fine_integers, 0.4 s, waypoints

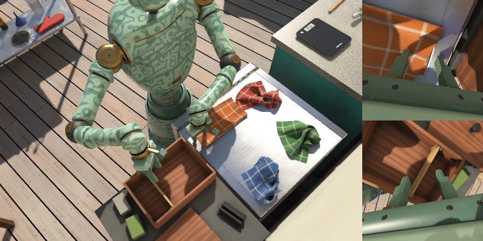R 526 -371 202, 35 1 -94, 67 -70 24, 50. L 448 -106 19, 0 0 -100, 1 -100 0, 50. Base. Camera 901 -426 1177, -43 23 -87, 63 77 -10
52646,-37130,20187,27451,11497,4961,5022,44776,-10583,1948,31390,180,-56,5005,0,0,0

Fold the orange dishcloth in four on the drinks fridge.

52650,-37091,20136,27532,11447,4984,5022,44715,-10607,1582,31437,-17,39,5005,0,0,1
